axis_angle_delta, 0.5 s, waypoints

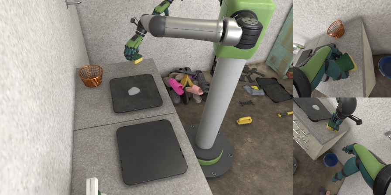R 439 -261 171, -1 0 -100, 77 64 -1, 96, tips 15 -12 123, 21 106 124, 4 106 125, -13 107 122, -28 104 102. L 585 3 73, 0 -1 -100, -61 -79 0, 53, tips 15 -12 125, 21 -79 125, 4 -79 126, -12 -79 122, -28 -80 109. Camera 316 1058 763, 12 -71 -70, -99 -16 -1

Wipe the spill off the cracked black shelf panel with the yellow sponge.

right position: 0.1 1.4 -0.3; rotation: 0.03 0.00 1.00 1.0
left position: -0.9 6.8 0.8; rotation: 0.01 0.00 -1.00 18.7; gripper: 0.6; thumb: 0.1 -2.8 -0.5; index: -0.1 1.8 -0.2; middle: 0.0 1.4 -0.2; ring: 0.0 1.3 0.0; little: 0.0 1.2 0.0
